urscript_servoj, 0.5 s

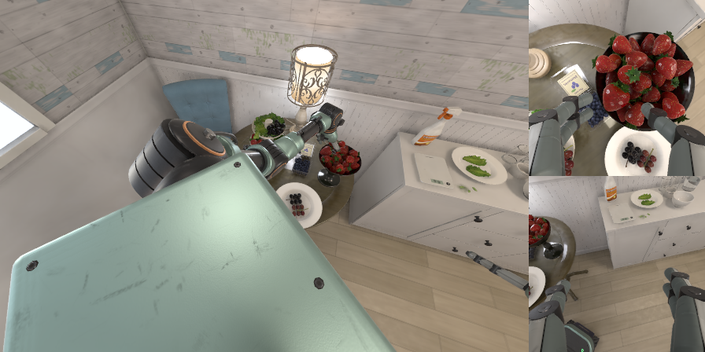R joints 21 17 100 36 -81 68, 635 -250 404, 59 32 -74, 48 -88 0, 126, tips 0 -75 146, 12 74 147, -12 74 147. L joints 36 17 57 17 -74 80, 671 384 261, 34 0 -94, -2 -100 0, 67, tips 0 43 146, 12 -41 147, -12 -41 147. Torso joints 930. Camera 92 58 917, 29 45 -85, 84 -54 0
servoj([0.3604, 0.3044, 1.7506, 0.6264, -1.4160, 1.1855]) # right
rq_move(0) # right
set_thumb([0.000, -0.075, 0.146]) # right
set_index([0.012, 0.074, 0.147]) # right
set_middle([-0.012, 0.074, 0.147]) # right
servoj([0.6288, 0.2897, 0.9987, 0.2938, -1.2970, 1.3935]) # left
rq_move(120) # left
set_thumb([0.000, 0.043, 0.146]) # left
set_index([0.012, -0.041, 0.147]) # left
set_middle([-0.012, -0.041, 0.147]) # left
set_torso([0.930])

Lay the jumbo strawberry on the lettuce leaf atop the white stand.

servoj([0.3595, 0.3052, 1.7522, 0.6273, -1.4162, 1.1861]) # right
servoj([0.7274, 0.2556, 0.7065, 0.2695, -1.1029, 1.3367]) # left
rq_move(119) # left
